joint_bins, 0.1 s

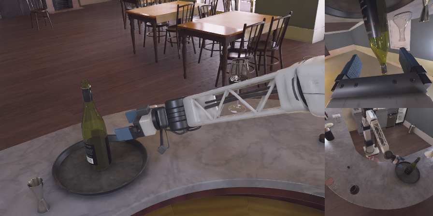R joints -6 -8 37 90 100 40 -116, 869 212 1219, 65 71 -27, -73 68 0, 94. Camera 76 517 1709, 78 -43 -46, -51 -86 -6

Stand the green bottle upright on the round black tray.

128 128 128 128 128 128 128 255
